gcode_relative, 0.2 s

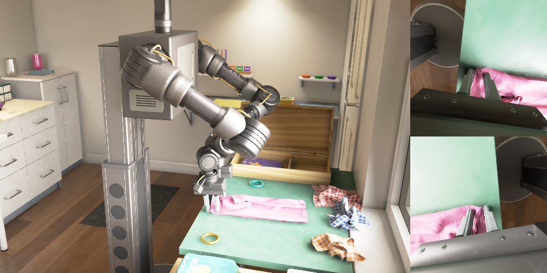R 245 -60 15, 9 10 -99, -100 3 -9, 24. L 245 70 15, 9 -11 -99, 100 -2 9, 24. Base. Camera 527 -1405 742, -22 93 -31, 97 23 1

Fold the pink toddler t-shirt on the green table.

T1 G91 G1 X1.2 Y0.0 Z0.1 A0.0 B-0.2 C0.1 S21.4
T2 G91 G1 X1.9 Y0.1 Z0.1 A0.1 B-0.2 C0.0 S23.0
